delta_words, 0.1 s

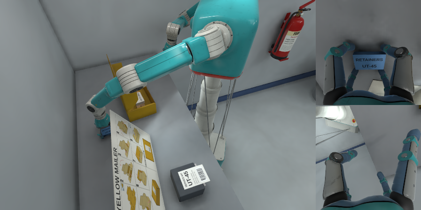R 33 754 1069, -11 99 12, -66 -16 73, 69, tips 0 -42 123, 94 0 110, 0 41 123, -93 0 111. L -334 877 596, 1 100 -3, 36 3 93, 77, tips 0 44 123, 47 0 123, 0 -46 123, -46 0 123. Base. Camera 891, -4 75 66, 100 6 0

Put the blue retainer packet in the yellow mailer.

R right 0 close 1t500500500i502500498m500500499r497500497 L down 2 near 1 tipaway 0 close 14t500496500i488500500m500512500r512500500 B500500500
